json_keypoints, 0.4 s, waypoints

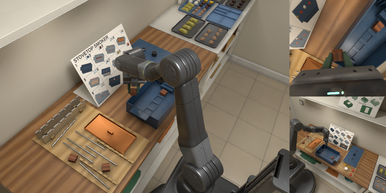R 541 -228 126, 0 1 -100, -78 -62 0, 33. Base. Camera 95 477 1036, 31 -58 -75, -84 -54 7
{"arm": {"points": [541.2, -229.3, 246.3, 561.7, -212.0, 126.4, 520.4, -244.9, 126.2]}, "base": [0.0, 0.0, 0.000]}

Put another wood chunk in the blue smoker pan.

{"arm": {"points": [470.7, -316.1, 247.5, 480.1, -313.5, 127.4, 460.2, -318.2, 127.5]}, "base": [0.1, 0.1, 0.000]}
